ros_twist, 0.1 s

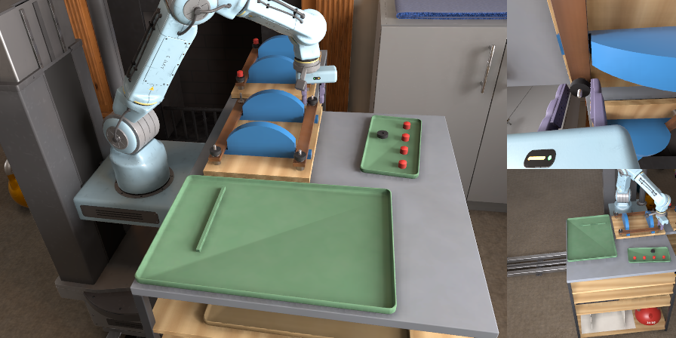R 499 179 59, 0 0 -100, -98 -18 0, 34. Base. Camera 638 -971 654, -21 79 -58, 98 21 -6

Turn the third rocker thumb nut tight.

twist: {linear: {x: 0.014, y: -0.032, z: -0.004}, angular: {x: 0.00, y: -0.01, z: 2.01}}
gripper: {position: 0.034}
cmd_vel: {linear: {x: 0.000, y: 0.000}, angular: {z: 0.00}}
